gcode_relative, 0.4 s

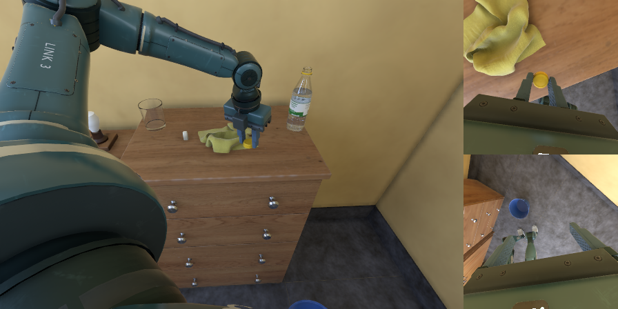R 500 -344 1107, 0 0 -100, 0 -100 0, 110. L 486 347 971, 18 3 -98, 15 -99 0, 31. Camera 92 57 1327, 57 51 -64, 67 -74 0

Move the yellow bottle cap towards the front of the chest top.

T1 G91 G1 X0.0 Y0.1 Z0.0
T2 G91 G1 X-58.3 Y73.1 Z0.1 A0.0 B-0.3 C7.0 S24.8
